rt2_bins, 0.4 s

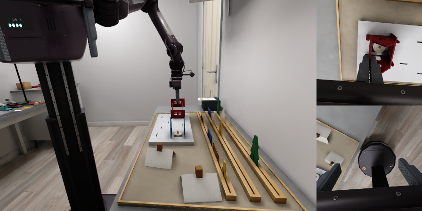R 438 69 378, 0 0 -100, 0 -100 0, 110. L -10 592 127, 0 0 -100, 83 -56 0, 2. Base. Camera 739 104 349, -87 41 -27, 45 89 -7

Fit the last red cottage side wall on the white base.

0 128 128 128 128 128 128 0 127 128 114 128 128 128 255 128 128 128
